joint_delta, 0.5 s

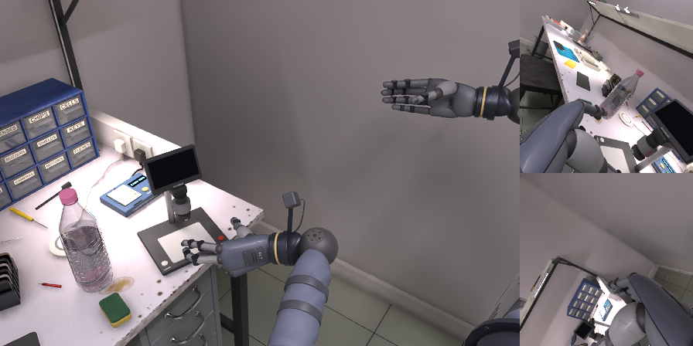R joints -13 42 41 138 -109 54 -83, 451 -323 363, 58 81 1, 79 -57 -23, 96, tips 15 -12 123, 21 106 124, 4 106 125, -13 107 122, -28 104 102. L joints 38 5 -64 87 -41 -98 162, 624 44 125, 95 -11 -29, -11 -99 0, 96, tips 15 12 123, 24 -104 125, 7 -106 125, -10 -40 66, -21 -39 59. Torso joints 573. Camera 107 451 755, 55 -59 -59, -73 -68 0

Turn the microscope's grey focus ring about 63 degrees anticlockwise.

done
